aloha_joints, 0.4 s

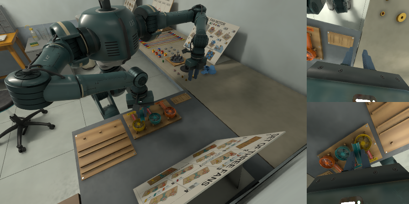R joints 96 35 -108 120 -93 75 -62, 359 -100 84, 0 1 -100, -53 -85 -1, 19. L joints 101 71 -109 126 -92 81 -140, 356 284 107, 0 0 -100, 26 97 -1, 29. Torso joints 384. Base. Camera 730 -356 592, -54 48 -69, 67 74 -2
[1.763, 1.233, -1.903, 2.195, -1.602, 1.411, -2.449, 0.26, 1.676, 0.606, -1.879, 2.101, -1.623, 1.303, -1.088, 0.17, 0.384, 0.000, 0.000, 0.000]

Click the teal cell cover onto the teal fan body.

[1.760, 1.231, -1.904, 2.194, -1.604, 1.407, -2.447, 0.26, 1.630, 0.345, -1.852, 2.082, -1.651, 1.299, -1.116, 0.00, 0.385, 0.000, 0.000, 0.000]
